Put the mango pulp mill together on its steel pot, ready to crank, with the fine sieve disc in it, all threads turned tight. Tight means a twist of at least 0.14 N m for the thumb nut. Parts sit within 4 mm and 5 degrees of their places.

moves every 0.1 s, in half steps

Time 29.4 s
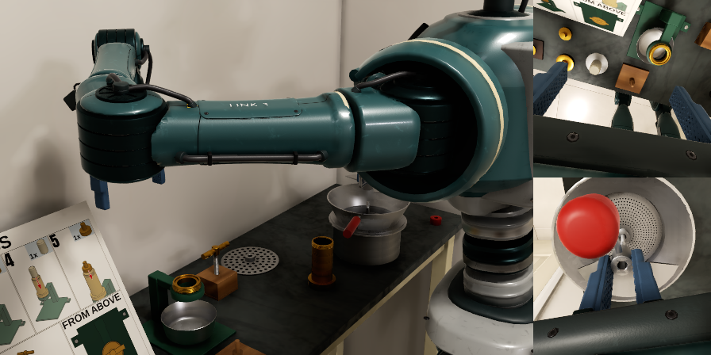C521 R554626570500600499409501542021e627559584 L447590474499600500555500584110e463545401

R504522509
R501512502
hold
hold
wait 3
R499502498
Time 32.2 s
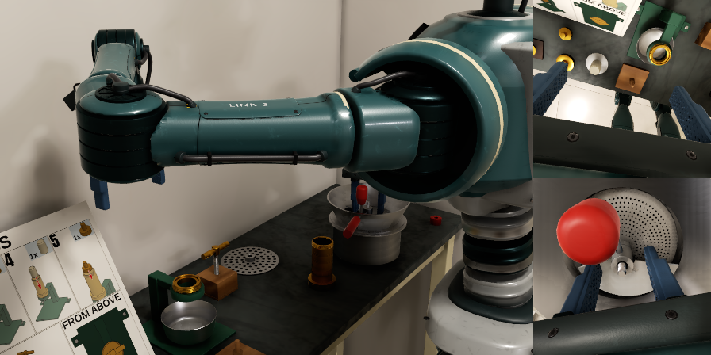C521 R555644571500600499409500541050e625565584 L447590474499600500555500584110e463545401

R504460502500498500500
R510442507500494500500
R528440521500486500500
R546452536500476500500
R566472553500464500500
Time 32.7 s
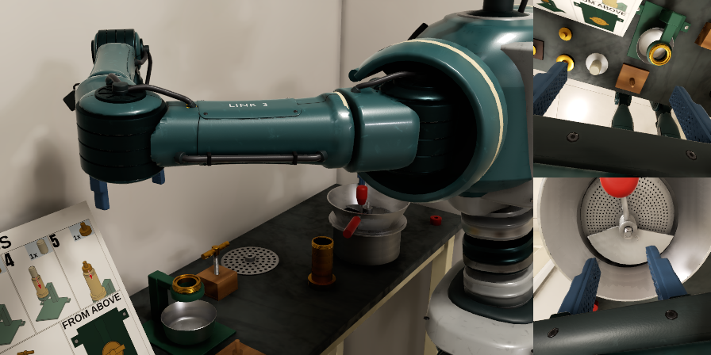C521 R560631576500600499405500532050e633557582 L447590474499600500555500584110e463545401

R582490564500454500500
R590502568500450500500
R588510569500452500500
R582528564502454499500
R577546560502456499500
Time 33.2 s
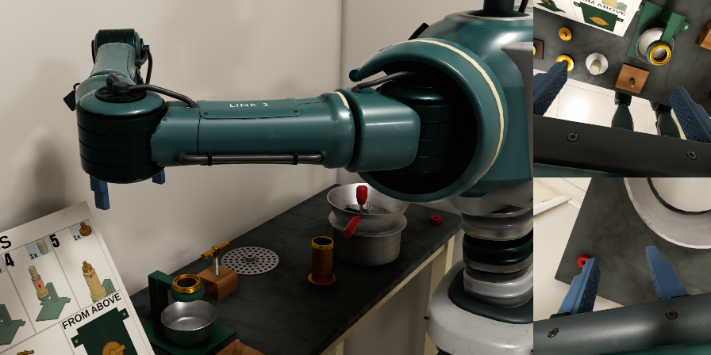C521 R583633593500600500401500489050e647543574 L447590474499600500555500584110e463545401

R570562555502460499500
R568572552500462500500
R563574548500464500500
R555566541502470499500
R540546530502478499500
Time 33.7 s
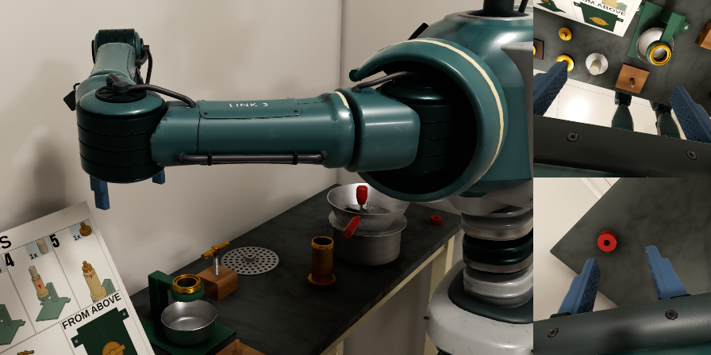C521 R600651606500600500409500458050e646545575 L447590474499600500555500584110e463545401

R526528518502486499500
R512512509
R504506502500498500500
R500500500
hold
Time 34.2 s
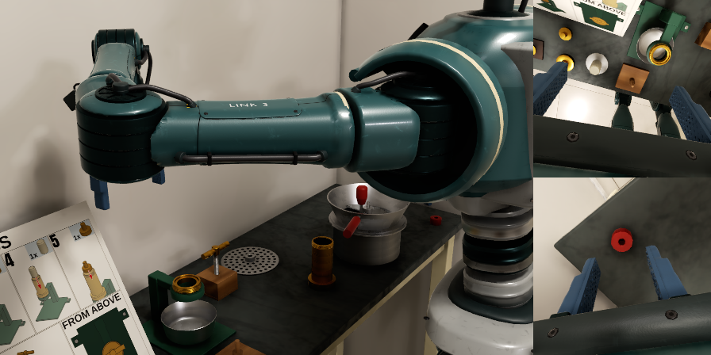C521 R603655609500600500412500452050e645546576 L447590474499600500555500584110e463545401

hold
hold
R500508500
R500516500
R502534499
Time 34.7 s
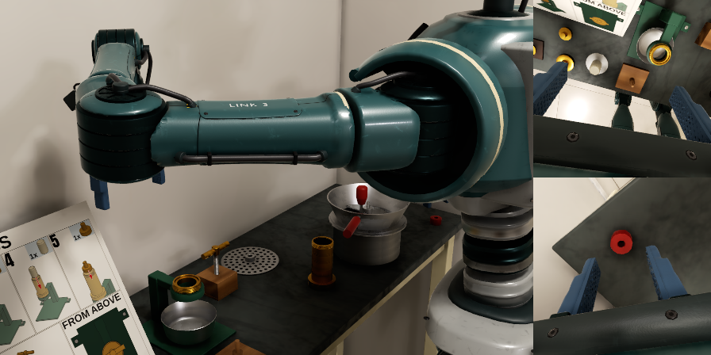C521 R603656609500600500412500452050e644547576 L447590474499600500555500584110e463545401

R500550497
R500554497
R502544499500500500491
R500530500
R500516500
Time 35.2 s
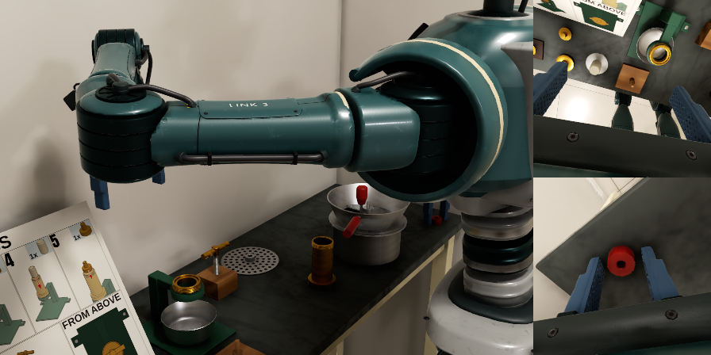C521 R603668608500600500412500452041e640554579 L447590474499600500555500584110e463545401

R500506500
hold
hold
R500500500500500500460
hold
hold
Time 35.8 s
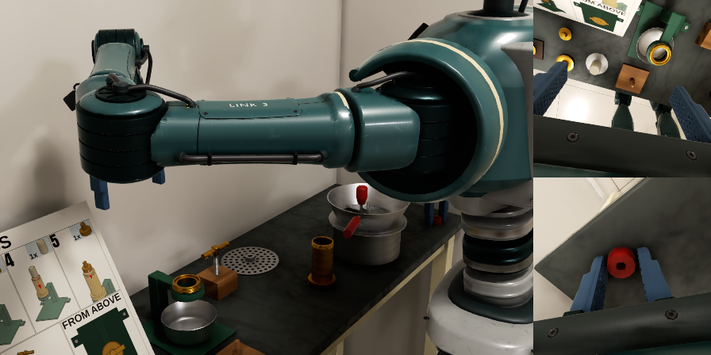C521 R603669608500600500412500452033e640555579 L447590474499600500555500584110e463545401

hold
hold
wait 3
R500494500
R499484498500498500500
R490464493500494500500
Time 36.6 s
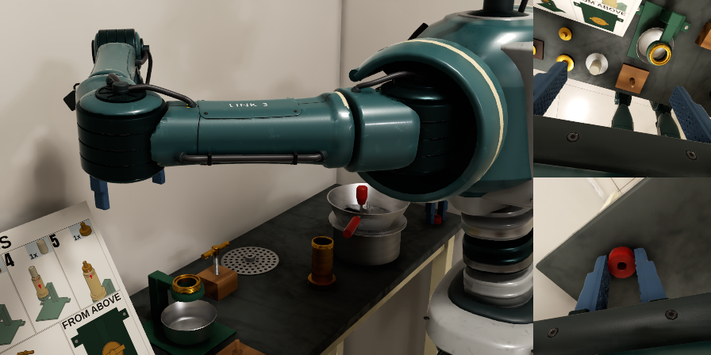C521 R604668608500600500412500452027e641554578 L447590474499600500555501584110e463545401

R478446484500490500500
R463426473500484500500
R451416464500476500500
R443412457500474500500
R440410455497472500500e519484489
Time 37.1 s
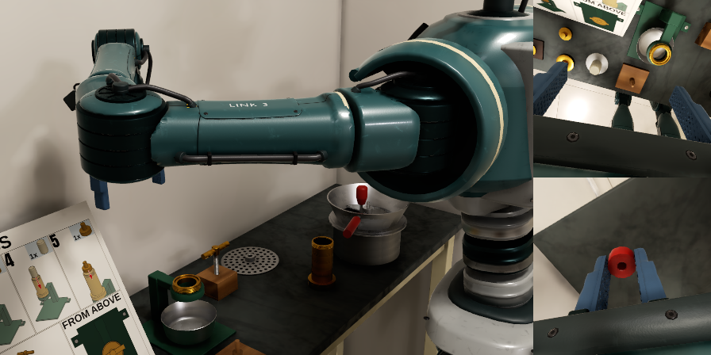C521 R593648601500600501422500437027e646545575 L447590474499600500555501584110e463545401

R437412452497470500500
R434418452498468501500
R430430445499466498500
R422442441499464498500
R414452437498460501500
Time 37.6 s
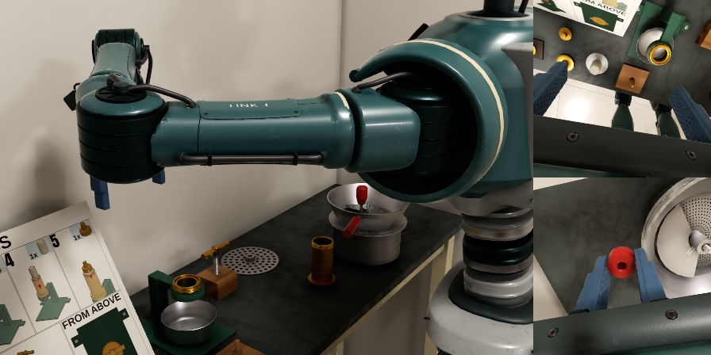C521 R577628588500600500442501419027e645546576 L447590474499600500555501584110e463545401

R411460434498458501500
R419470438498462501500
R432484448500468500500
R452508466500478500500
R473530480499488498500
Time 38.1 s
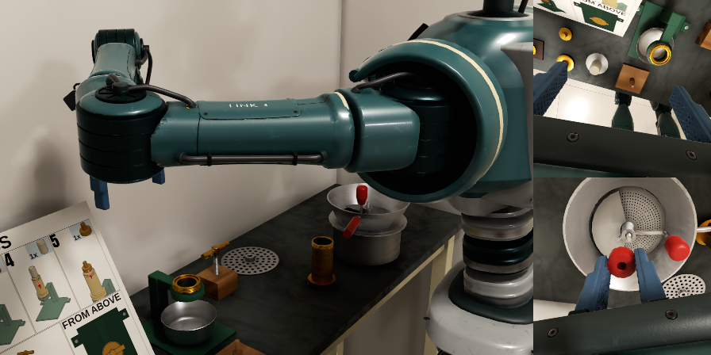C521 R556621572500600500473500404027e630557583 L447590474499600500555501584110e463545401

R490544493
R498548497498498501500
R500538500
R500524500
R500510500
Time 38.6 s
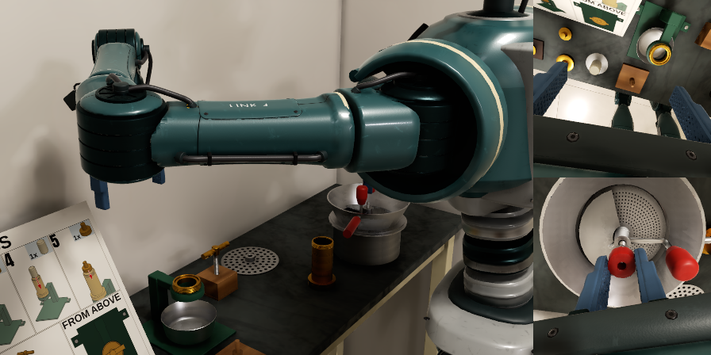C521 R554631571500600499476499403027e627561584 L447590474499600500555501584110e463545401

hold
hold
hold
R500504500
R500510500
R499518498
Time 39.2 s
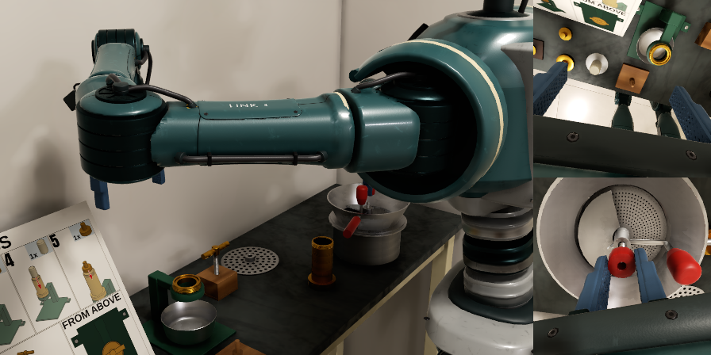C521 R554632571500600499476499403027e627561584 L447590474499600500555500584110e463545401

R500524500
R500524500
R500520500
R500518500
R500516500
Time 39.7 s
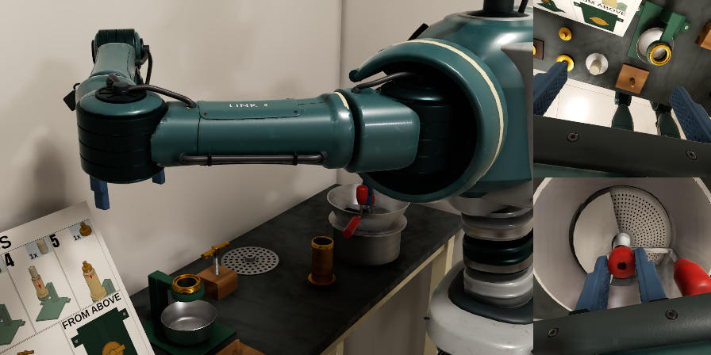C521 R554638571500600499476499403027e626563583 L447590474499600500555500584110e463545401

R500512500
R500508500
hold
hold
hold
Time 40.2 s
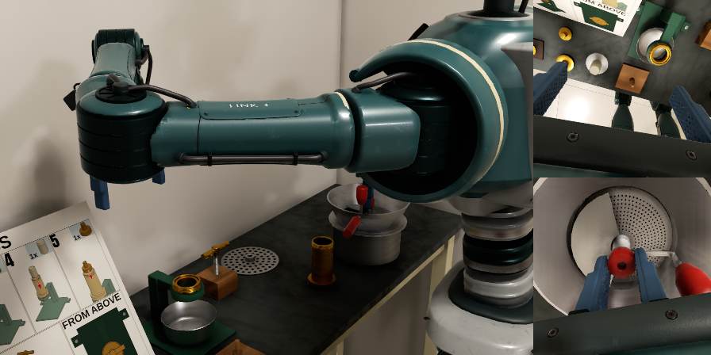C521 R554640571500600499476499403027e626564583 L447590474499600500555500584110e463545401

R500504500502544499500
R501504502502590499500
R501504502500610500500
R501504502500610500500e498496501
R501504502500610500500
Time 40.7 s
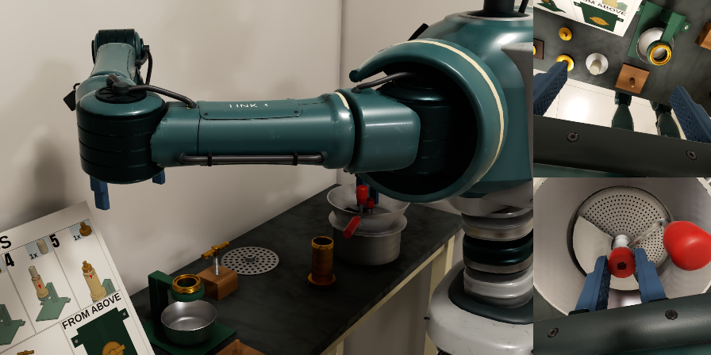C521 R555640571500600499412500452027e626564583 L447590474499600500555500584110e463545401

R503504500500612500500
R502504499500612500500
R502504499500612500500
R502504499500612500500
R502504499500612500500
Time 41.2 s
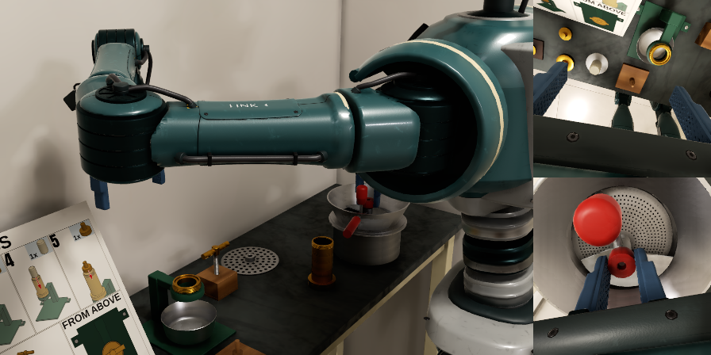C521 R555640571500600499413500549027e627565583 L447590474499600500555500584110e463545401

R502504499500610500500
R500504497500610500500
R500504497500612500500
R500504497500612500500
R500504497500612500500
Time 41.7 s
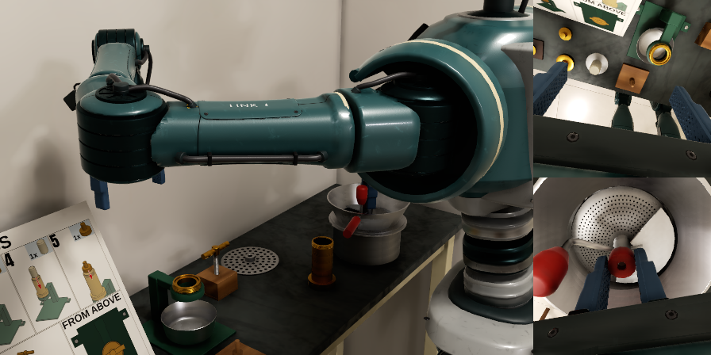C521 R555640571500600499496501600027e627566583 L447590474499600500555500584110e463545401

R500504497500610500500
R499504498500612500500
R499504498500612500500
R499504498500612500500e496500501
R499504498500612500500
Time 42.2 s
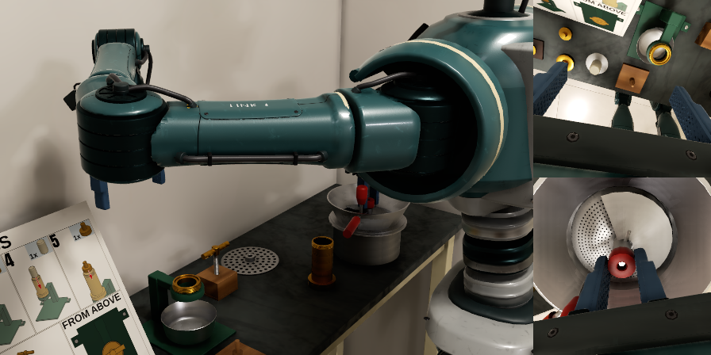C521 R555640571500600499583501555027e627567582 L447590474499600500555500584110e463545401

R499504498500610500500
R497504500500610500500
R497504500500610500500
R497504500500612500500
R498504501500612500500
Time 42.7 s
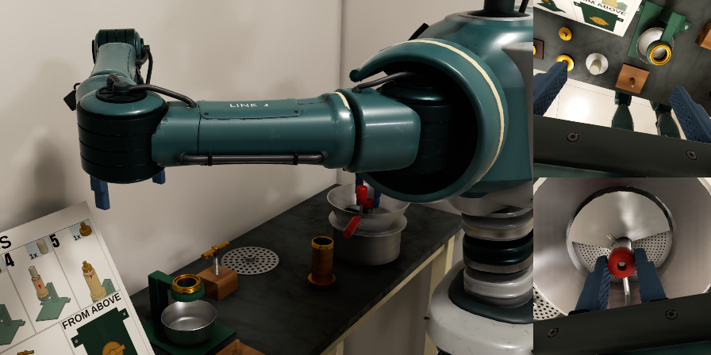C521 R554640571500600500591500459027e627569582 L447590474499600500555500584110e463545401

R498504501500602500510
R498504501500566500500
hold
R500500500500504500500
R502500499500492500500
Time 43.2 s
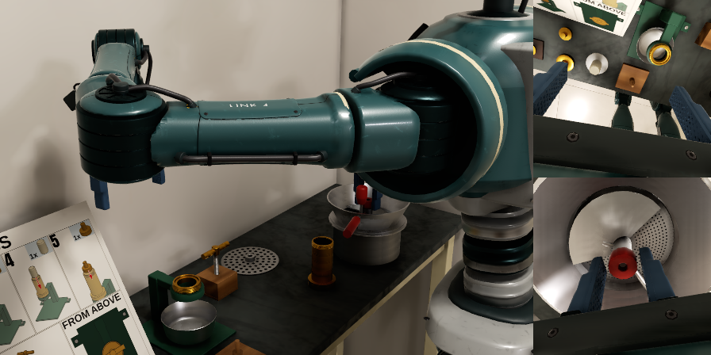C521 R554640571500600500568500427037e627570581 L447590474499600500555500584110e463545401

R500500500500454500500
R500500500500412500500
R500500500500392500500
R500500500500388500500
R500498500500388500500
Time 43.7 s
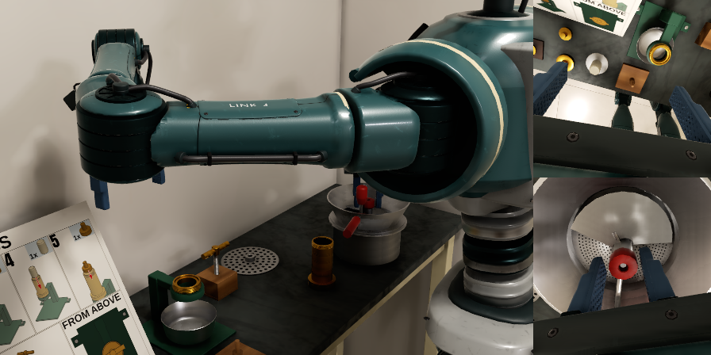C521 R554640571500600500600500492037e627569582 L447590474499600500555500584110e463545401

R500500500500388500500
R502500499499388498500e496488505
R501500502499388498500
R500500500500386500500
R500500500500386500500
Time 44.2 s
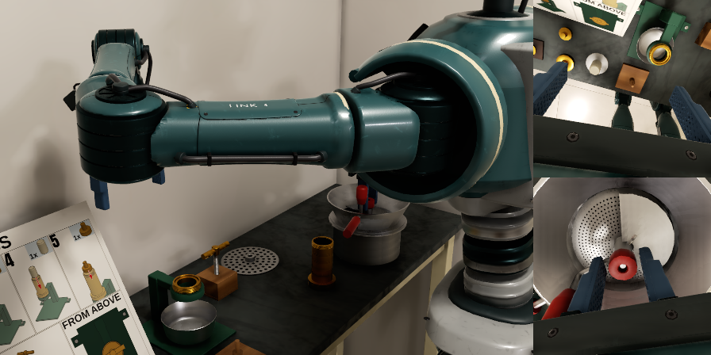C521 R554640571500600499548501588037e627567583 L447590474499600500555501584110e463545401

R500500500500388500500
R500500500500388500500
R500500500500388500500
R500500500500386500500
R500500500500388500500
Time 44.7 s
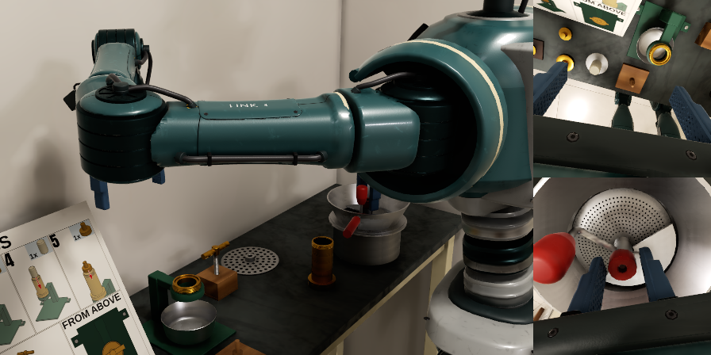C521 R554640571500600499449501586037e626566583 L447590474499600500555500584110e463545401

R500500500500388500500
R500500500500386500500
R502500499500388500500
R502498499500388500500
R500498500500388500500
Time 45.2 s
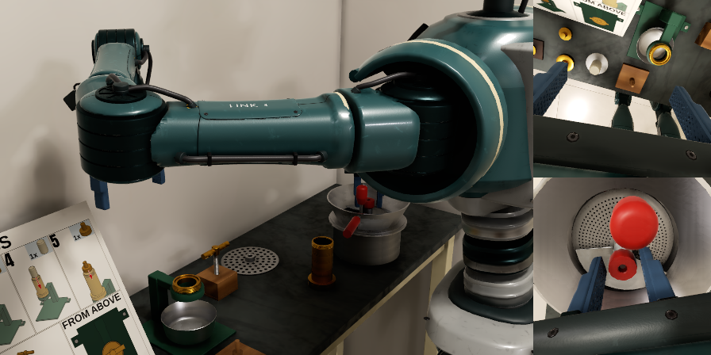C521 R555640571500600499400500499037e626565583 L447590474499600500555500584110e463545401

R501500502500386500500
R501500502500396500500e497490502
R500500500500434500500
R498500501500476500500
hold
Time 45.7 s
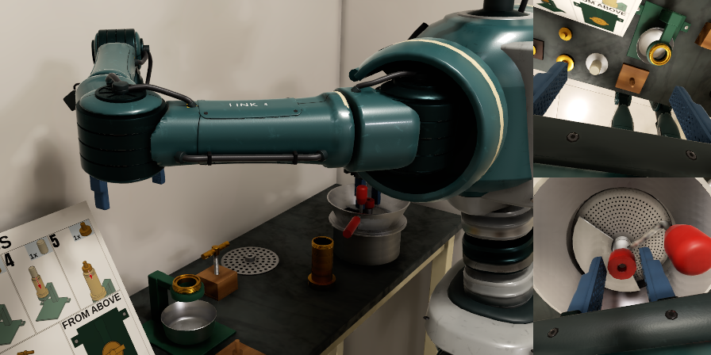C521 R555640571500600500419500442037e626564583 L447590474499600500555501584110e463545401

R500500500500500500463
hold
hold
hold
R500500500500508500500
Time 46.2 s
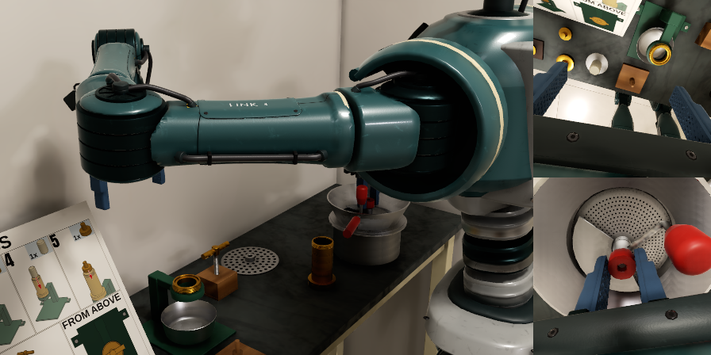C521 R555640571500600500418500442027e626564583 L447590474499600500555501584110e463545401

R500500500500548500500
R500500500500588500500
R500500500500608500500
R500500500500612500500
R500500500500612500500
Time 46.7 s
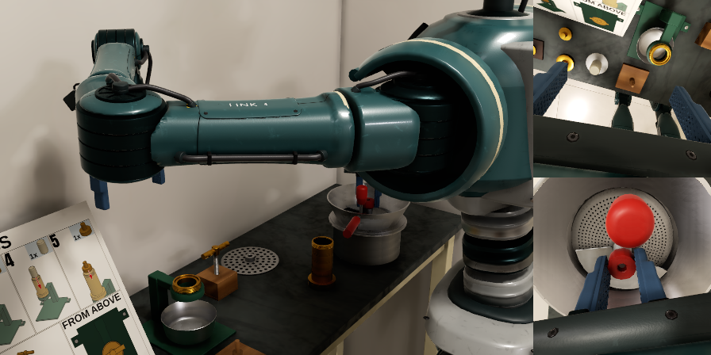C521 R555640571500600499403500523027e626565583 L447590474499600500555500584110e463545401

R500500500500612500500
R502500499500612500500
R502500499500612500500
R500500500500614500500
R500500500500614500500
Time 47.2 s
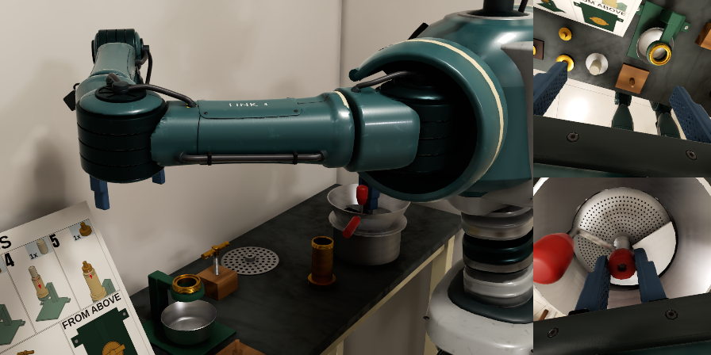C521 R555640571500600499471501596027e627566583 L447590474499600500555500584110e463545401

R500500500500612500500e498498501
R500500500500612500500
R500500500500612500500
R500500500500612500500
R500500500500612500500
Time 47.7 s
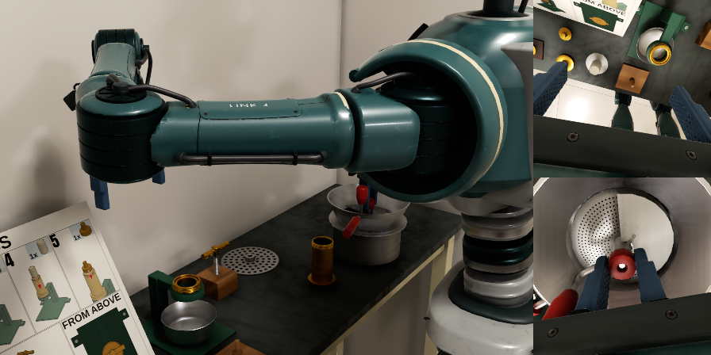C521 R555640571500600499559501581027e627567582 L447590474499600500555500584110e463545401

R500500500500614500500
R500500500500612500500
R500500500500612500500
R500500500500614500500
R500500500500614500500
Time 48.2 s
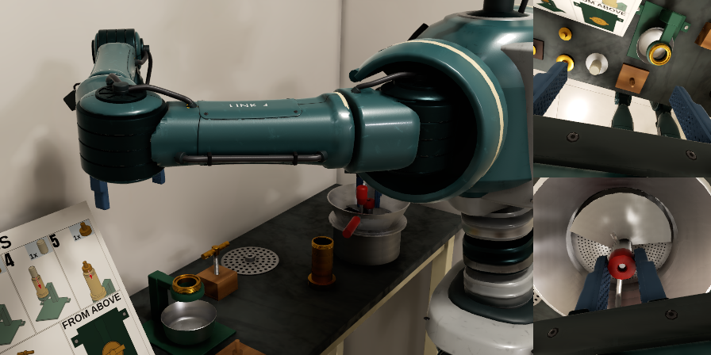C521 R555640571500600499598500479027e628569582 L447590474499600500555500584110e463545401

R500500500500612500500
R500500500500606500500e500500500
R500500500500566500500
R500500500500524500500
hold
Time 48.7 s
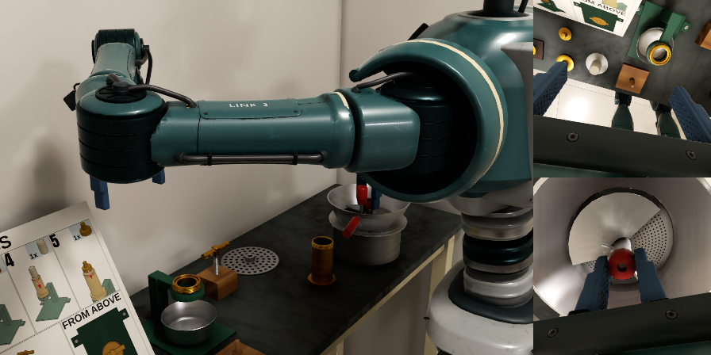C521 R555640571500600499568500427027e628569582 L447590474499600500555500584110e463545401

hold
R500500500500500500510
hold
hold
hold
R500500500500492500500
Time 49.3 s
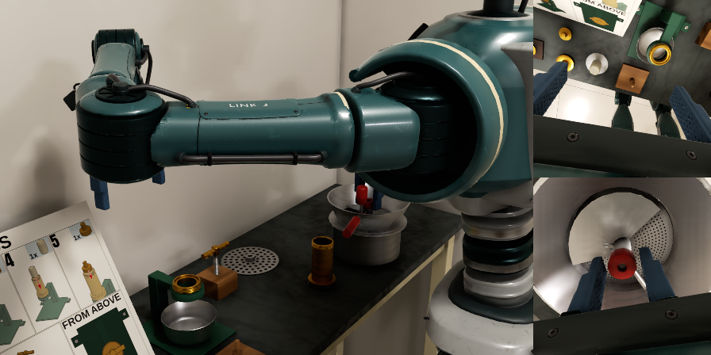C521 R555640571500600499568500427037e628569582 L447590474499600500555500584110e463545401

R500500500500454500500
R500500500500414500500
R500500500500394500500
R500500500500388500500
R500500500500388500500
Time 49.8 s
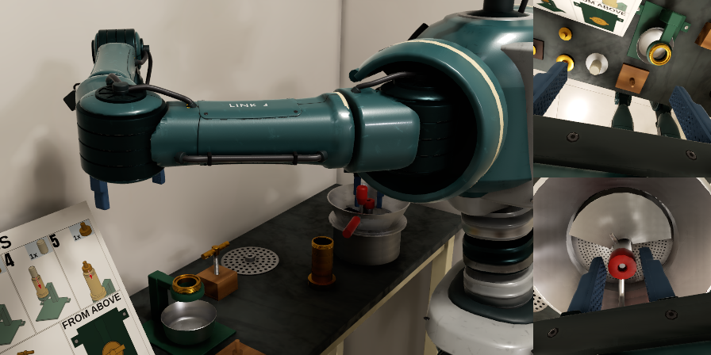C521 R555640571499600499600501492037e628568582 L447590474499600500555500584110e463545401

R500500500500388500500
R500500500500386500500
R499500498500388500500
R499500498500388500500
R500500500500388500500e492492503
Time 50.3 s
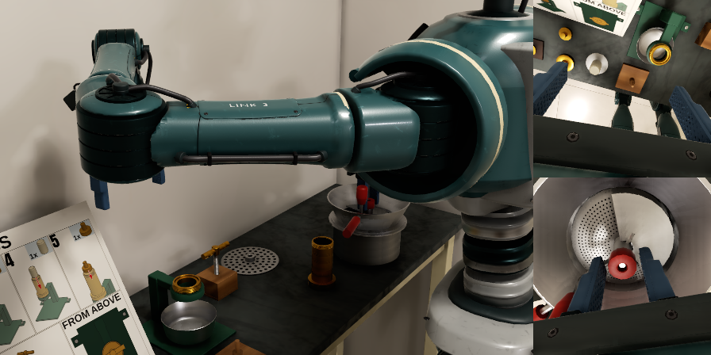C521 R555640571499600499558501582037e627568582 L447590474499600500555500584110e463545401

R500500500502388499500
R500500500502388499500
R500500500499388498500
R500500500499390498500
R500500500500390500500
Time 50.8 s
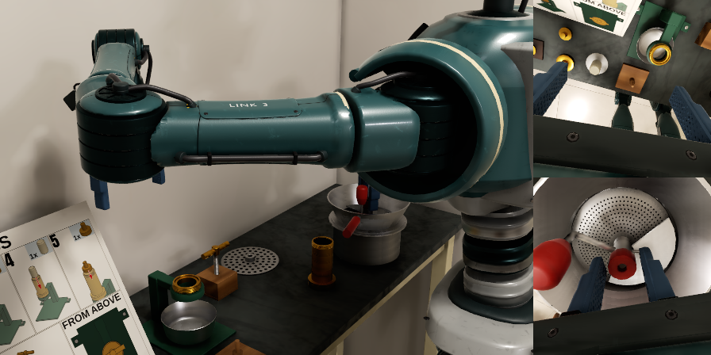C521 R555640571500600499459501591037e626566583 L447590474499600500555501584110e463545401

R500500500500388500500
R501500502500388500500
R500500500500388500500
R500500500500390500500
R500500500500390500500
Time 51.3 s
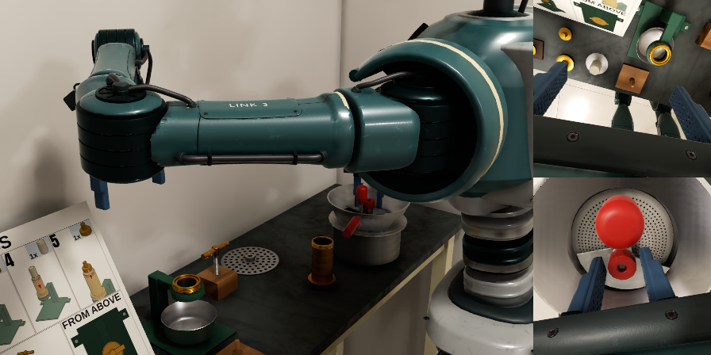C521 R555640571500600500401500512037e626566583 L447590474499600500555501584110e463545401

R500500500500388500500
R500500500500396500500
R500500500500434500500
R500500500500476500500e497492502
hold
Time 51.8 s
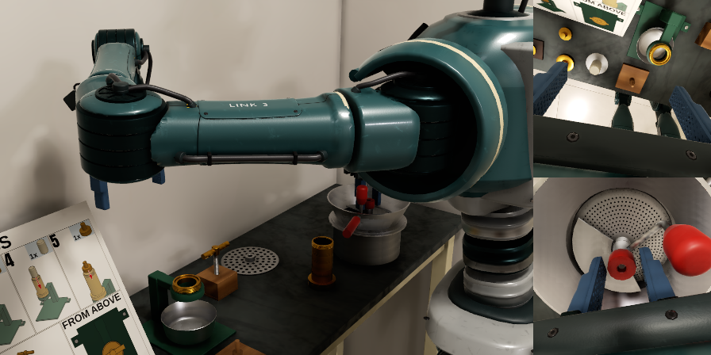C521 R555641571500600500417500444037e626565583 L447590474499600500555500584110e463545401

R498500501500500500463
hold
hold
hold
R500500500500508500500
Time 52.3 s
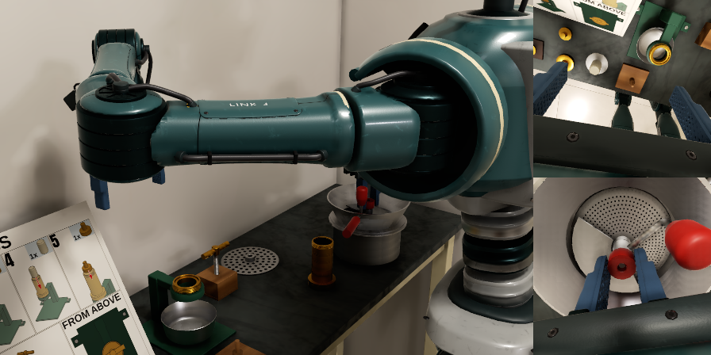C521 R555640571500600500417500444027e626564583 L447590474499600500555501584110e463545401

R500500500500548500500
R500500500500588500500
R500500500500608500500
R500500500500612500500
R500500500500612500500
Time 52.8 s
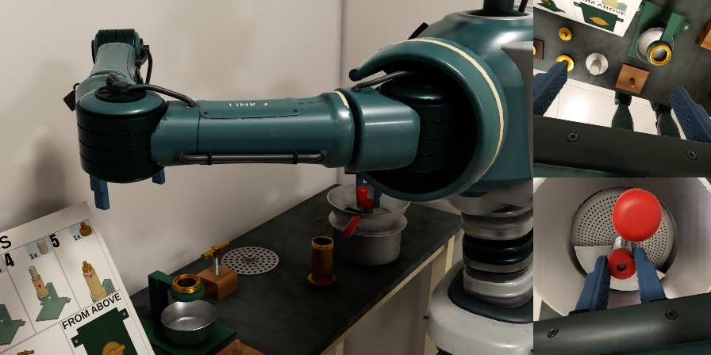C521 R555641571500600500401500516027e626565583 L447590474499600500555500584110e463545401

R500500500500612500500
R500500500500614500500
R500500500500612500500
R500500500500612500500
R500500500500614500500
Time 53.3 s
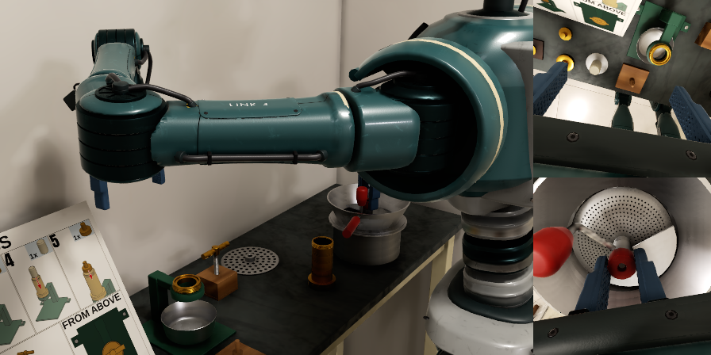C521 R555641571500600499464501593027e627567583 L447590474499600500555500584110e463545401

R500500500500612500500e498498501
R500500500500612500500
R500500500500612500500
R500500500502612499500
R500500500502612499500
